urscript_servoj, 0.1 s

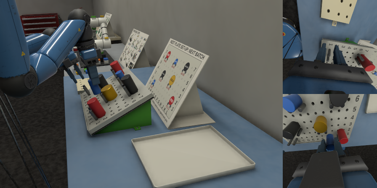R joints -30 -3 122 -7 -115 41, 380 -72 176, 13 -5 -99, -26 -97 2, 29. L joints 4 -15 118 10 -80 -114, 426 200 110, 40 -15 -91, 85 -31 42, 27. Torso joints 773. Base. Camera -27 -945 474, 54 76 -36, 81 -59 -4
servoj([-0.5186, -0.0478, 2.1338, -0.1209, -2.0012, 0.7213]) # right
rq_move(177) # right
servoj([0.0698, -0.2637, 2.0597, 0.1805, -1.3978, -1.9831]) # left
rq_move(182) # left
set_torso([0.773])
set_base([0.000, 0.000, 0.0000])

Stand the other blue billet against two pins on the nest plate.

servoj([-0.6670, 0.0205, 2.0636, -0.1639, -1.9869, 0.8730]) # right
rq_move(255) # right
servoj([0.2494, -0.2249, 2.0505, 0.2432, -1.4634, -2.1492]) # left
set_base([0.000, 0.000, -0.0001])
